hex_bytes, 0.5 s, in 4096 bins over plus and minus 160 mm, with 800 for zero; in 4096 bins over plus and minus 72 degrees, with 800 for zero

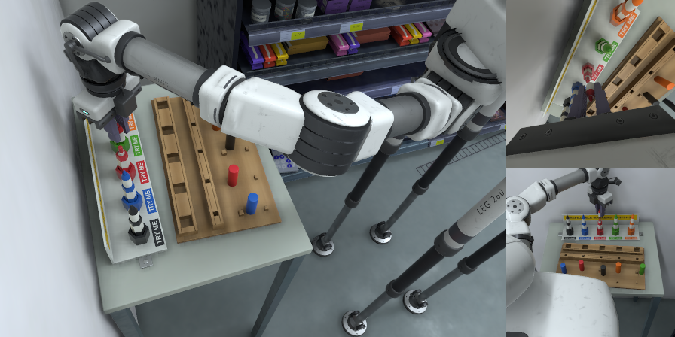R -187 621 493, 1 100 0, 47 0 88, 16. Base. Camera 776, 9 82 56, 99 -11 0

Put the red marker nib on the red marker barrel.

81C7BE8527FA8037E2EE5800800800
